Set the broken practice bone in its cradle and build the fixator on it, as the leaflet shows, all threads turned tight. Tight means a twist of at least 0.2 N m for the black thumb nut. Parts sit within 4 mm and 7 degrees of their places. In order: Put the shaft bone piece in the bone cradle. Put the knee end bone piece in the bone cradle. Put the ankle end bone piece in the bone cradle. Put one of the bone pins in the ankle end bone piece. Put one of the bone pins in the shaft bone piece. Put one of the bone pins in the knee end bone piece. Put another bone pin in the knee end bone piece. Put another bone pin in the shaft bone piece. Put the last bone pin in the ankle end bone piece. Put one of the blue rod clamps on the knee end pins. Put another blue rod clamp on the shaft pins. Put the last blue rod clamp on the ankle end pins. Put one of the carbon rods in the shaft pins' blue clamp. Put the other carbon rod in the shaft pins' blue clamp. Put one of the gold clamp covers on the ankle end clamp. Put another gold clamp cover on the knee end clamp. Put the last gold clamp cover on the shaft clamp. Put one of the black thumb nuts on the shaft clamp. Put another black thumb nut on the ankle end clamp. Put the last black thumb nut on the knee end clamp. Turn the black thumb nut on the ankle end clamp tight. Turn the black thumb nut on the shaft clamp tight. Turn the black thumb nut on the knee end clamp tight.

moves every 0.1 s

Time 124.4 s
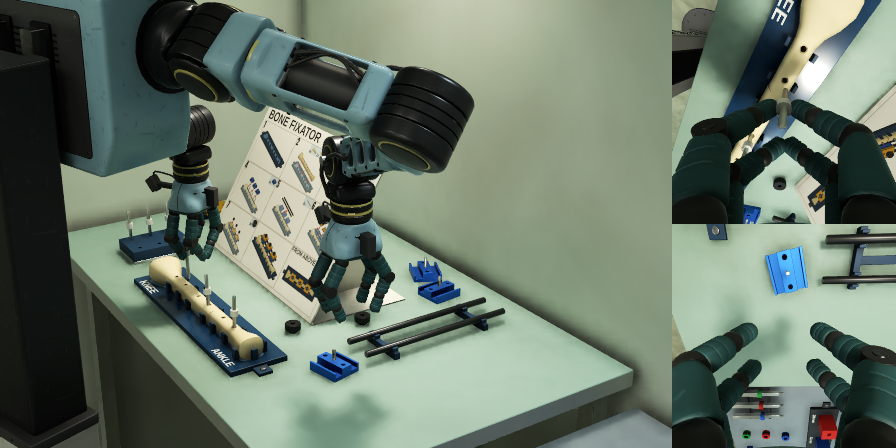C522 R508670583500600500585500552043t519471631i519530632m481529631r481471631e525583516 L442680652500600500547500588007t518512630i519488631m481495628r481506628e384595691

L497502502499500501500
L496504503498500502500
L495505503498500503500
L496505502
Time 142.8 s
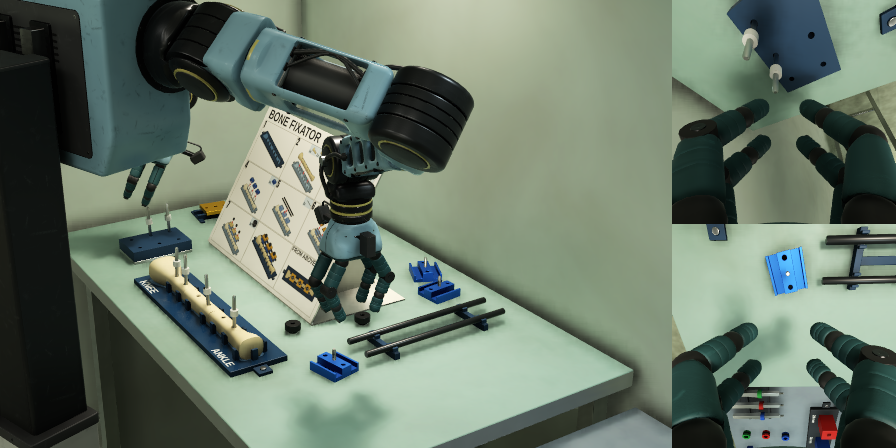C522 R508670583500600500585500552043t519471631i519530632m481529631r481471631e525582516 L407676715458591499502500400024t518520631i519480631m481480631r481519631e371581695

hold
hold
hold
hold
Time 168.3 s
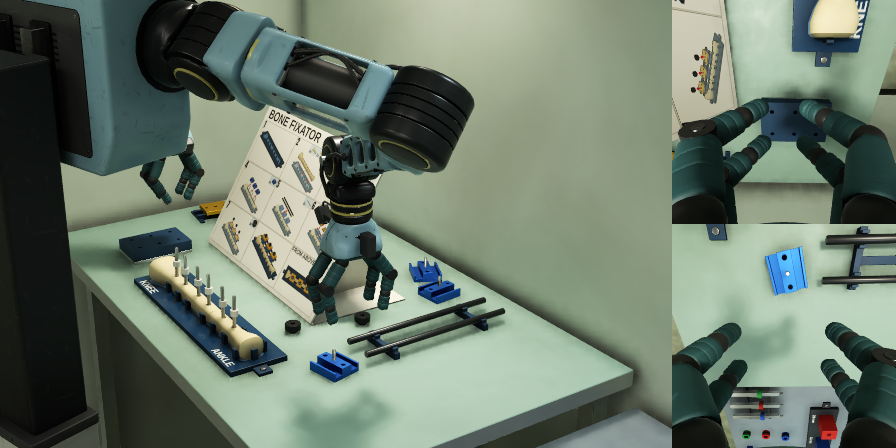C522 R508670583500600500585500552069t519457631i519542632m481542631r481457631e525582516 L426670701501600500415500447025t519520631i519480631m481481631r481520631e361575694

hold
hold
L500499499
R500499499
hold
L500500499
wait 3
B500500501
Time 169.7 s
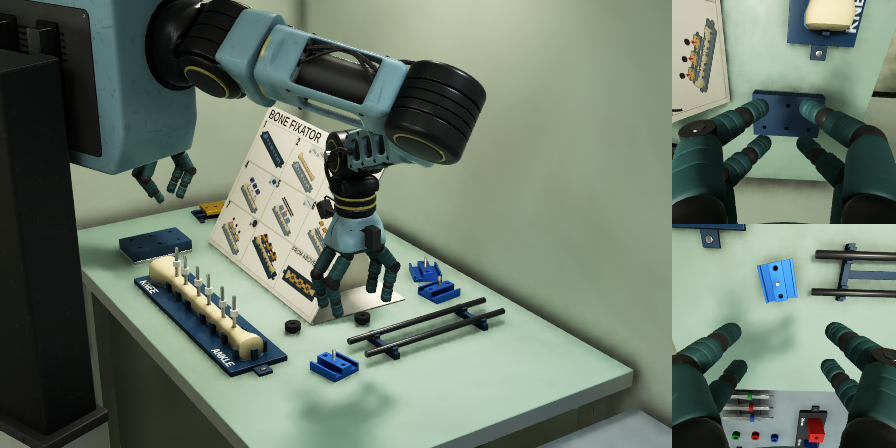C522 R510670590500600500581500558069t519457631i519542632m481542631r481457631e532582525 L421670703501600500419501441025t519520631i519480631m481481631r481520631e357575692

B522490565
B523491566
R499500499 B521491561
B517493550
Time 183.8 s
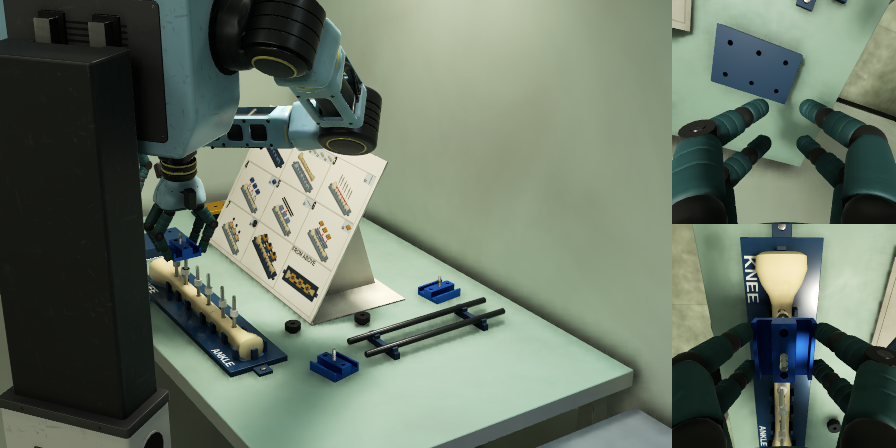C522 R435680659495600508584500554047t519469631i519532631m481532631r481468631e508614627 L401670709501600500436500423025t519520631i519480631m481481631r481520631e341575682

hold
R500502499
R500505499
R500508498
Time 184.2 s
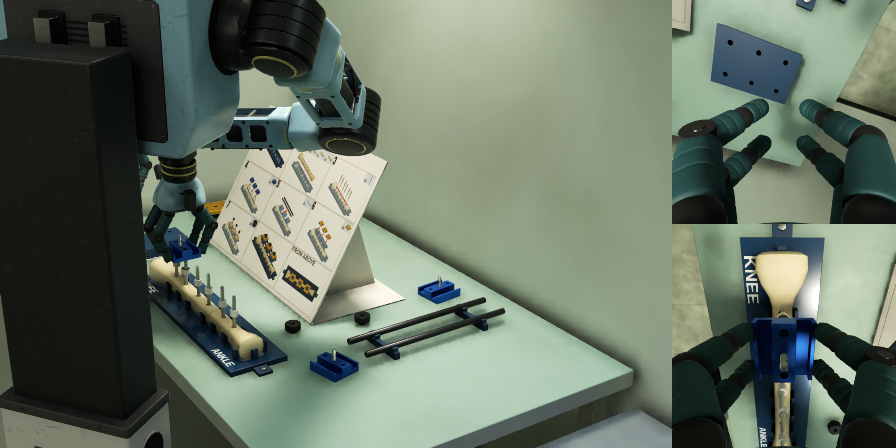C522 R434681660495600508584500554047t519469631i519532631m481532631r481468631e508615627 L401670709501600500436500423025t519520631i519480631m481481631r481520631e341575682

R499509498
R499510498
R498509498
R499507498
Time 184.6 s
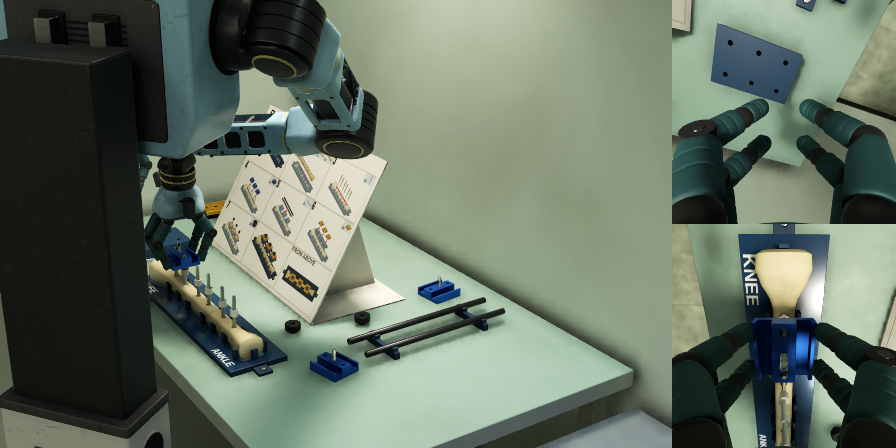C522 R434684659495600508584500554047t519469631i519532631m481532631r481468631e507616627 L401670709501600500436500423025t519520631i519480631m481481631r481520631e341575682

R499504498
R500502498
hold
hold
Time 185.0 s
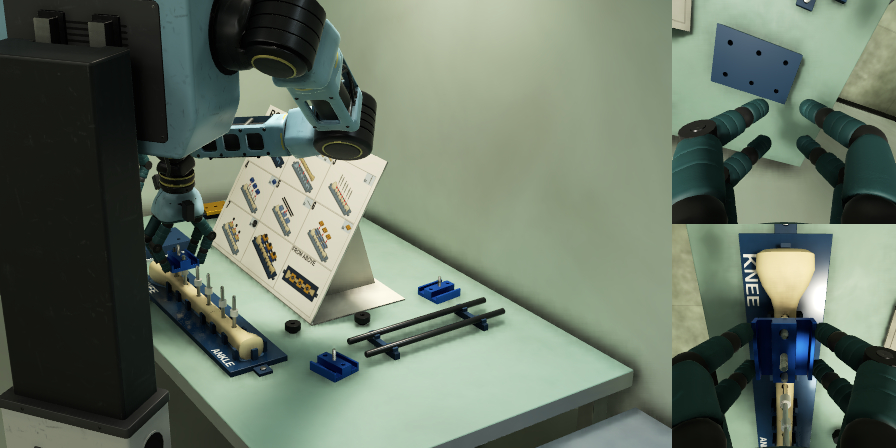C522 R434685659495600508584500554047t519469631i519532631m481532631r481468631e506616626 L401670709501600500436500423025t519520631i519480631m481481631r481520631e341575682

Rt500505499i500493499m500494499r500506499
Rt500500501i500500501m500500501r500500501
Rt500498500i500502500m500502500r500498500
Rt500496500i500504500m500504500r500496500
Rt500489500i500510500m500510500r500490500
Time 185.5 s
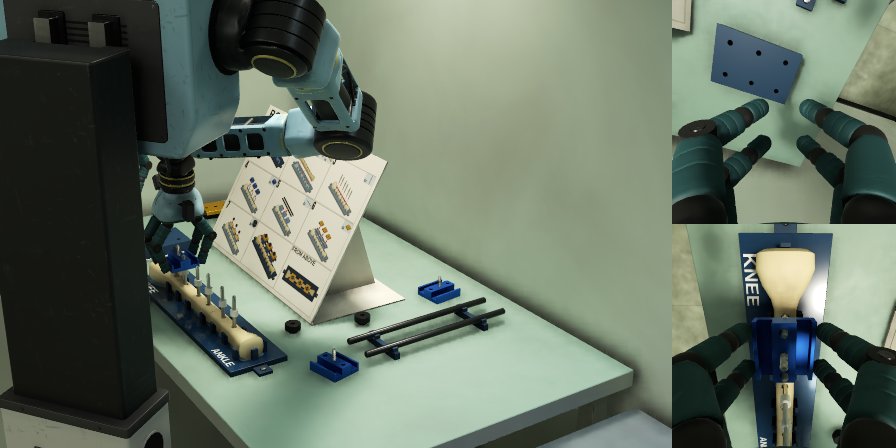C522 R434685659495600508584500554053t519466631i519535631m481535631r481465631e506616626 L401670709501600500436500423025t519520631i519480631m481481631r481520631e341575682

Ri500510500m500510500r500490500
Ri500507500m500507500r500493500
hold
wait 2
R501496499
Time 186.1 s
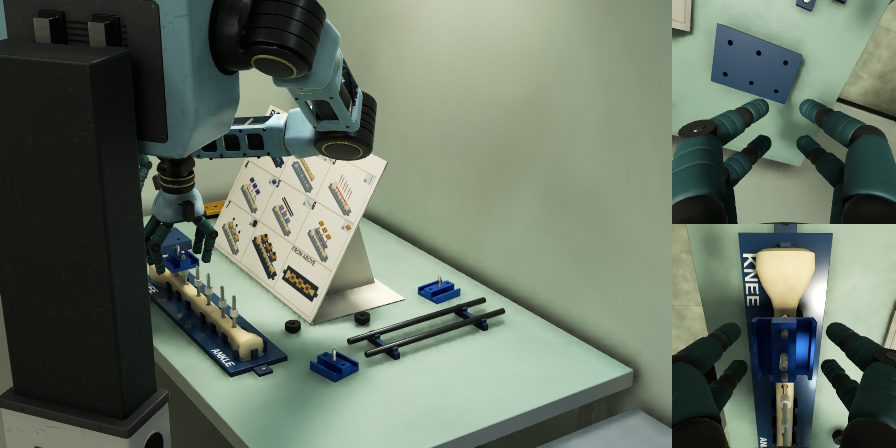C522 R434685659495600508584500554070t519457631i519543631m481543631r481457631e506616626 L401670709501600500436500423025t519520631i519480631m481481631r481520631e341575682

R501489499
R501479499
R500471499
R504461502500502500500
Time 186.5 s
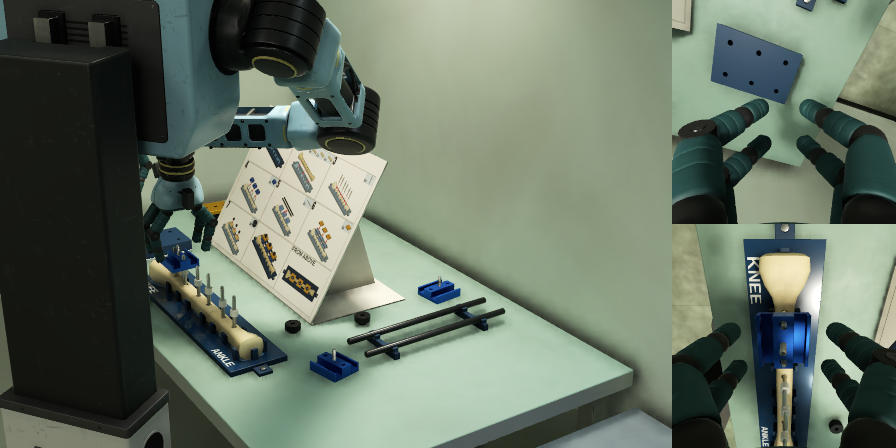C522 R434678659495600508584500554070t519457631i519543631m481543631r481457631e508614627 L401670709501600500436500423025t519520631i519480631m481481631r481520631e341575682

R510451509500504499500e509485508
R520446519499508499500e513482508
R530449528499511499500
R538454535499514499500
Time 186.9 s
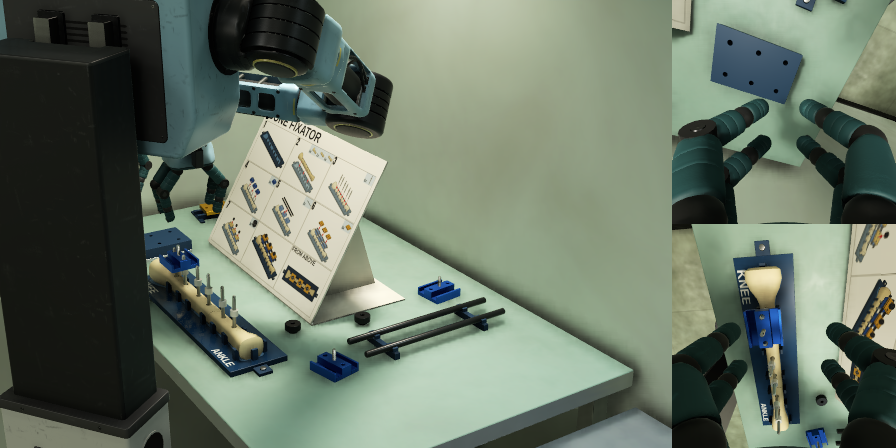C522 R440661666496600508589500546070t519457631i519543631m481543631r481457631e512609630 L401670709501600500436500423025t519520631i519480631m481481631r481520631e341575682

R544458537499516499500
R547461537499518499500
R550462535499519500500
R552463533499520500500
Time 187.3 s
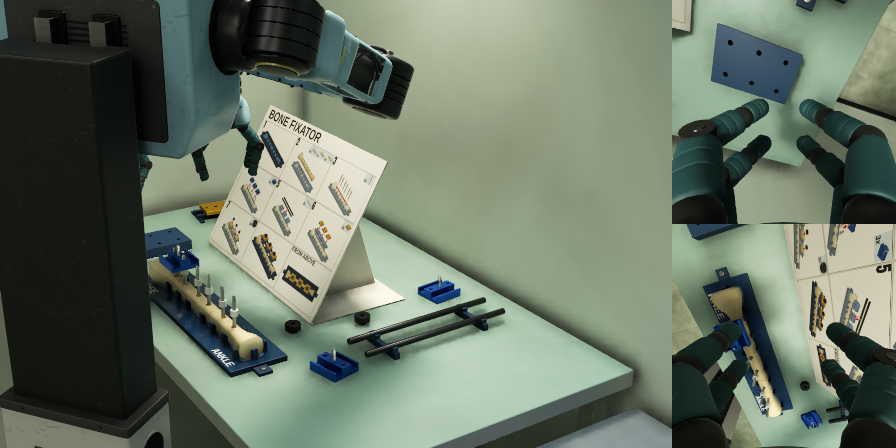C522 R456648679498600507596500527070t519457631i519543631m481543631r481457631e519602630 L401670709501600500436500423025t519520631i519480631m481481631r481520631e341575682

R554464530499520500500
R557465526499521499500
R559467522499522499500
R562468517499523499500e519486492
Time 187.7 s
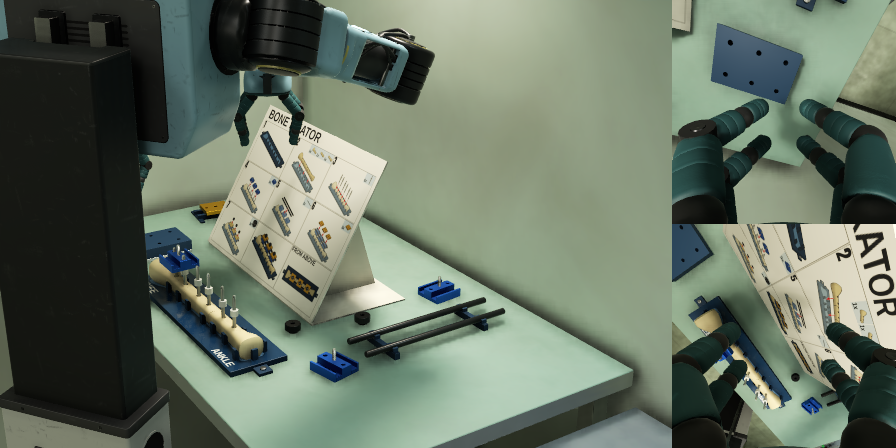C522 R475637688499600506600501502070t519457631i519543631m481543631r481457631e526595629 L401670709501600500436500423025t519520631i519480631m481481631r481520631e341575681

R564470512498524499500
R566473505498524500500e524483485
R567476499498525500500e527478482
R568479492499525500500
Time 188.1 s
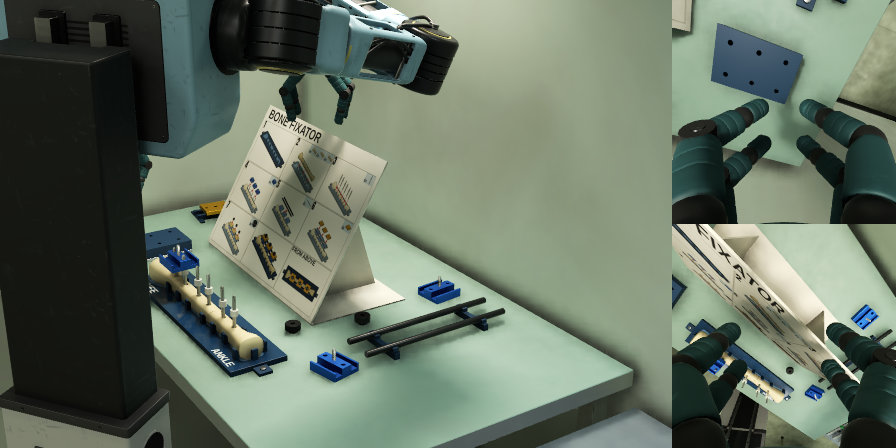C522 R497628690500600504597501474070t519457631i519543631m481543631r481457631e534590624 L401670709501600500436500423025t519520631i519480631m481481631r481520631e341575681

R568483485499525500500
R567487479499524500500
R566491473498524500500
R564494468498523500500
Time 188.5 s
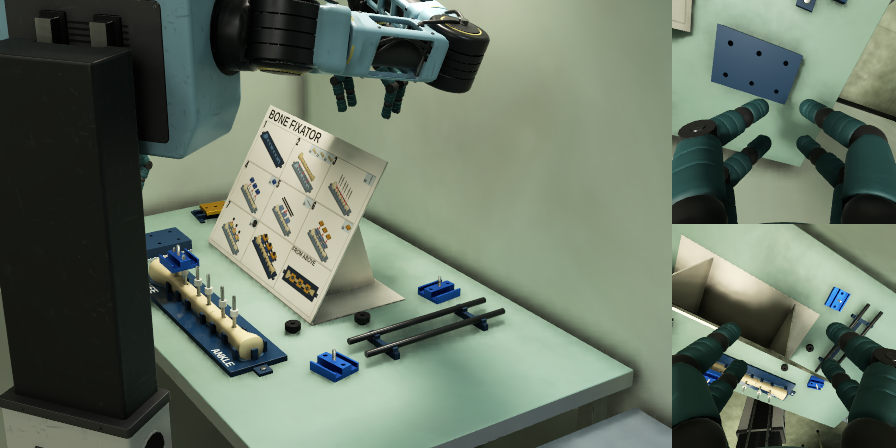C522 R520624683501600502585501448070t519457631i519543631m481543631r481457631e544586613 L401670709501600500436500423025t519520631i519480631m481481631r481520631e341575681

R562497463498523500500
R559503460499522500500
R556509457499520500500
R549521458499518500500
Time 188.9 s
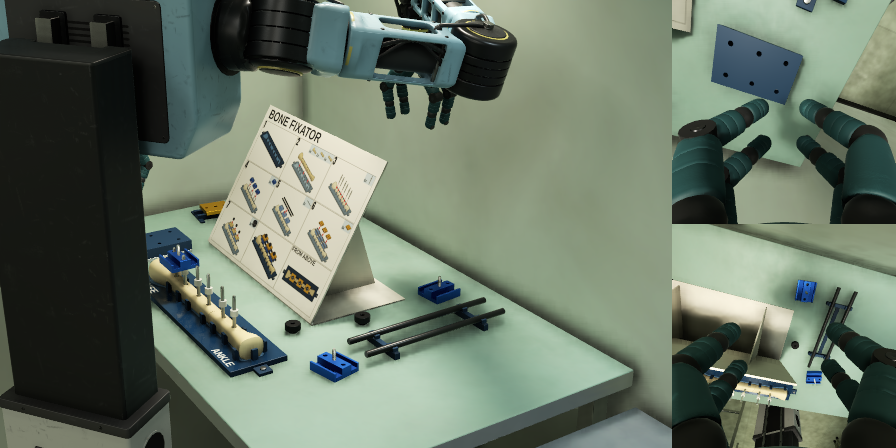C522 R540625670500600501570500428070t519457631i519543631m481543631r481457631e551584597 L401670709501600500436500423025t519520631i519480631m481481631r481520631e341575681

R540536463499515500500
R527551473499510500500
R515562485499505500500
R505569494
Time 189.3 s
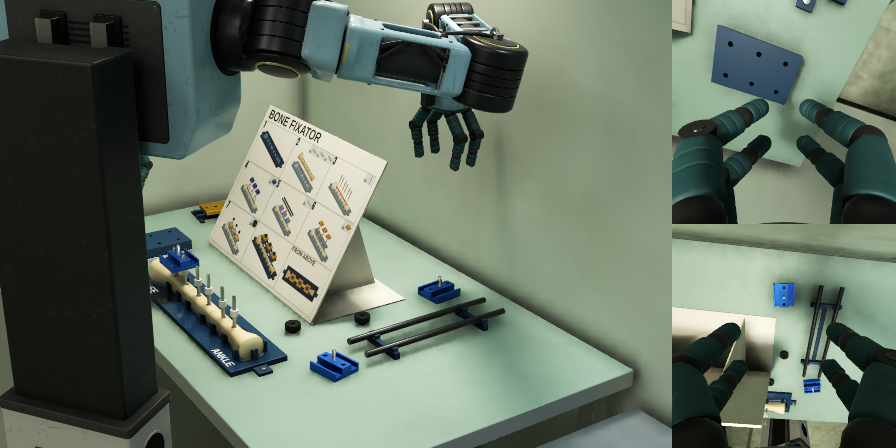C522 R549642661500600500561500421070t519457631i519543631m481543631r481457631e553586585 L401670708500600500436500423025t519520631i519480631m481481631r481520631e341575681

R500572498
R499573499
R499573499
R498573499
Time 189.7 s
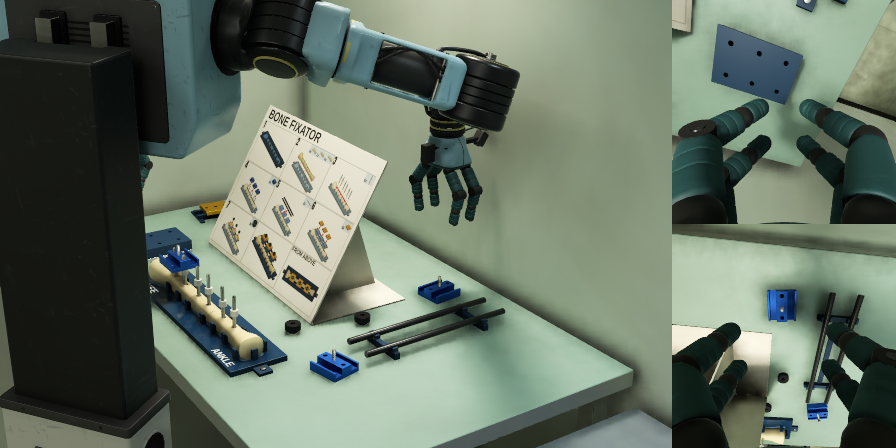C522 R549667661499600499561500421070t519457631i519543631m481543631r481457631e551593586 L401670709500600500436500423025t519520631i519480631m481481631r481520631e341575681

R498571499
R498564499
R498553499
R498538499
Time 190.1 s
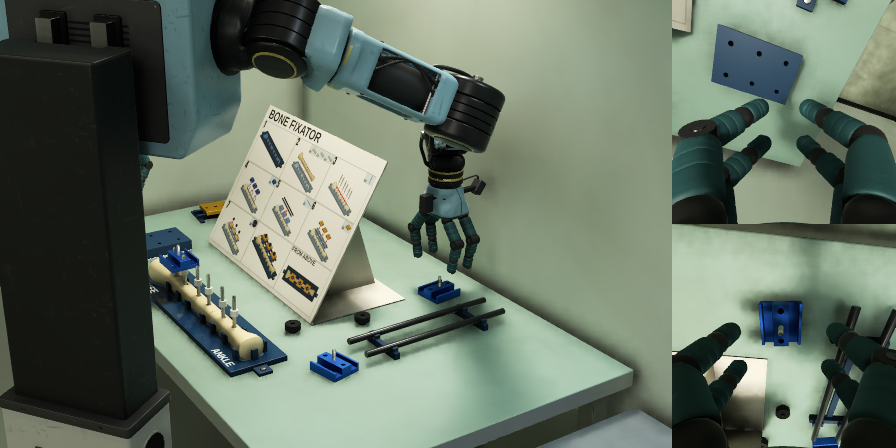C522 R549688661499600499561500421070t519457631i519543631m481543631r481457631e547602590 L401670709500600500436500423025t519520631i519480631m481481631r481520631e341575681

R498520500
hold
hold
hold
hold
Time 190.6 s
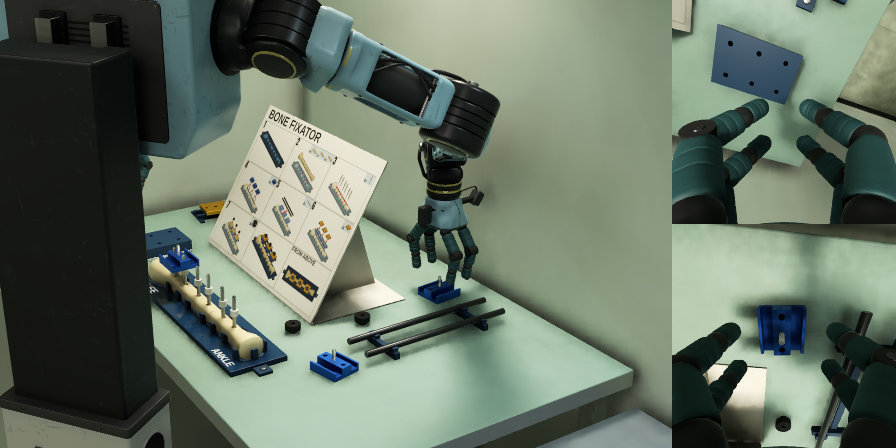C522 R549691661500600500561500421070t519457631i519543631m481543631r481457631e545604592 L401670709500600500436500423025t519520631i519480631m481481631r481520631e341575681

hold
hold
R499499500
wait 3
R499505499
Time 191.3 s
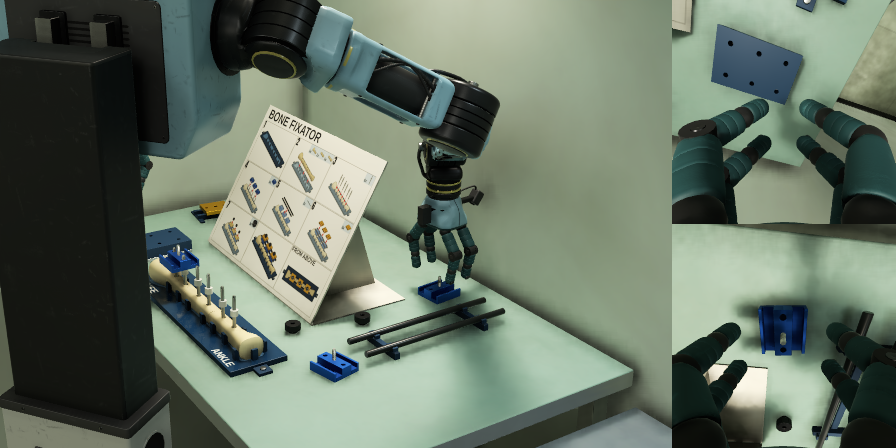C522 R548691662500600500561500421070t519457631i519543631m481543631r481457631e545604592 L401670709500600500436500423025t519520631i519480631m481481631r481520631e341575681

R498511499
R498518499
R498520500
R499520499
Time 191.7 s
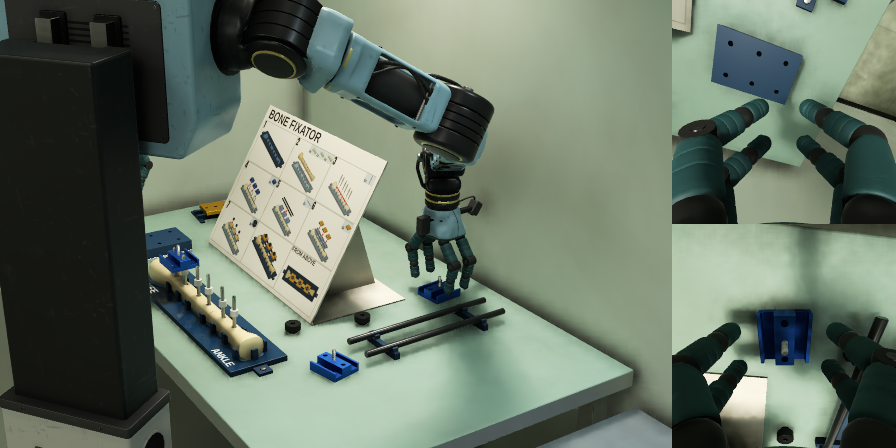C522 R548697662500600500561500421070t519457631i519543631m481543631r481457631e543606593 L401670709500600500436500423025t519520631i519480631m481481631r481520631e341575681

R500517499
R500513499
R500508499
R499504499
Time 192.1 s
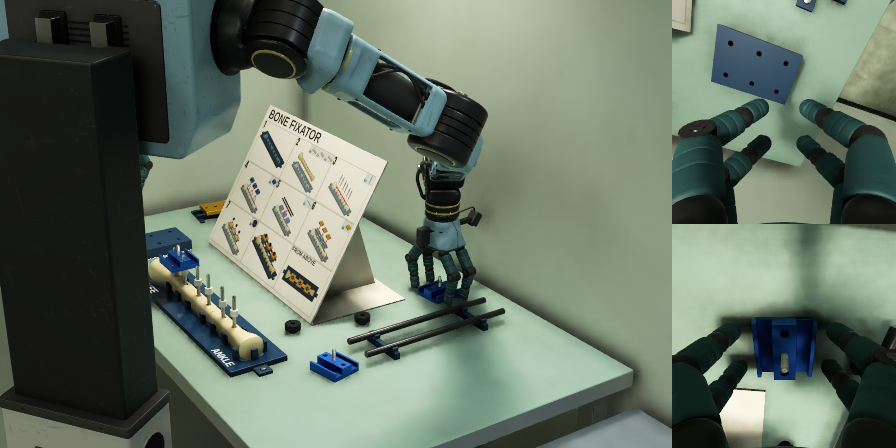C522 R548701662500600500561500421070t519457631i519543631m481543631r481457631e542608595 L401670709500600500436500423025t519520631i519480631m481481631r481520631e341575681

hold
hold
hold
Rt499505500i500494500m500494500r500506500
Rt499511500i500488500m500488500r500512500
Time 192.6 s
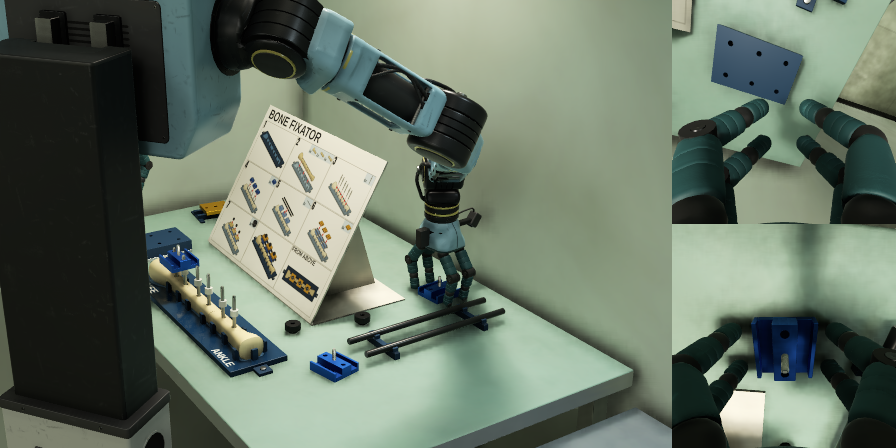C522 R548702662500600500561500421066t519459631i519541631m481541631r481459631e541609595 L401670709500600500436500423025t519520631i519480631m481481631r481520631e341575681

Rt500511500i500488500
Rt500503500i500495500m500495500r500505500
Rt500511498i500482497m500482497r500518497
Rt500518496i500472492m500471492r500529492
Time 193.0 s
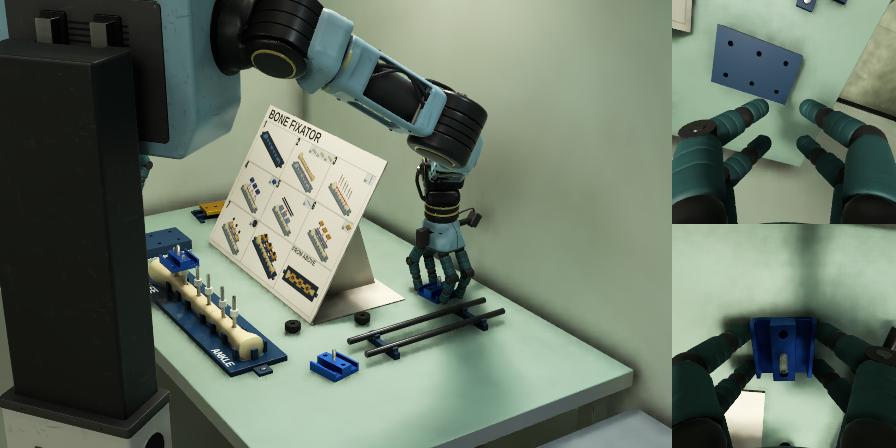C522 R548702662500600500561500421047t518468631i519531631m481531631r481468631e541609595 L401670709500600500436500423025t519520631i519480631m481481631r481520631e341575681

R500498499t500519495i500471491m500470491r500530491
R500492499t500515496i500476492m500475492r500526492
R500482499t500512497i500480494m500479494r500521494
R499468499t500510498i500483496m500482496r500518496
